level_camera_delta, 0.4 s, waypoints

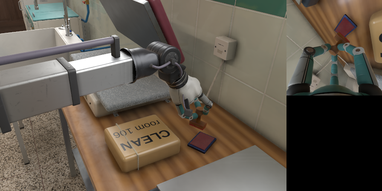R 174 437 671, 51 82 26, -76 28 59, 22, tips 0 -19 147, 16 9 146, -17 11 147. Camera 573, 0 50 87, 100 0 0

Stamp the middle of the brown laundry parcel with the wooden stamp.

R416500490500495500485t500508496i493497497m510493495
